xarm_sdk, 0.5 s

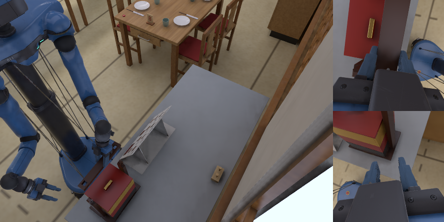R 445 -377 292, 63 32 -71, 46 -89 0, 39. L 549 -129 350, 8 -42 -90, -100 -2 -8, 43. Base. Camera 1113 -372 1531, -31 48 -82, 84 54 0
right.set_servo_cartesian([445.5, -377.2, 291.6, 179.8, -45.0, 27.4])
right.set_gripper_position(356)
left.set_servo_cartesian([549.3, -128.7, 349.9, -175.1, -24.7, -91.1])
left.set_gripper_position(392)
base.move(0.0, 0.0, 0.0)

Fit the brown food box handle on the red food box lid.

right.set_servo_cartesian([445.5, -377.0, 291.6, 179.8, -45.0, 27.5])
left.set_servo_cartesian([603.2, -169.7, 350.9, -179.3, -24.9, -90.8])
left.set_gripper_position(303)
